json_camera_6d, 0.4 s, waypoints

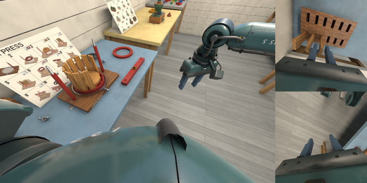R 219 -28 439, -1 63 77, -97 20 -17, 54. L -724 170 316, 0 63 77, 93 28 -23, 26. Base. Head 14 51. Camera 1221, 0 -63 -77
{"right": {"position": [0.219, -0.028, 0.439], "rotation": [0.258, 0.749, -0.610, -0.966, 0.196, -0.167], "gripper": 0.054}, "left": {"position": [-0.724, 0.170, 0.316], "rotation": [0.362, -0.720, 0.593, 0.932, 0.283, -0.226], "gripper": 0.026}, "base": [0.000, 0.000, 0.000], "head": [0.249, 0.885]}

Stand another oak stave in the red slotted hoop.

{"right": {"position": [0.219, -0.028, 0.439], "rotation": [0.258, 0.749, -0.610, -0.966, 0.196, -0.167], "gripper": 0.054}, "left": {"position": [-0.724, 0.170, 0.315], "rotation": [0.362, -0.720, 0.592, 0.932, 0.283, -0.225], "gripper": 0.000}, "base": [0.000, 0.000, 0.000], "head": [0.247, 0.885]}
